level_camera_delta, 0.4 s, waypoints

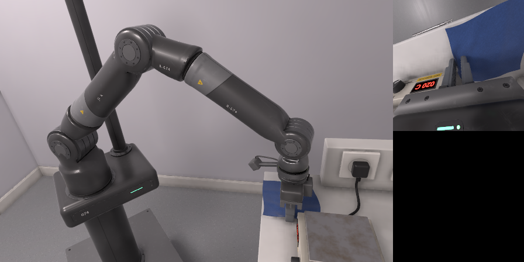R 169 559 498, 0 100 -2, 30 2 95, 13. Camera 1423, -6 50 86, 99 12 0

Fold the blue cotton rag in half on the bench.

R501500504472500509501
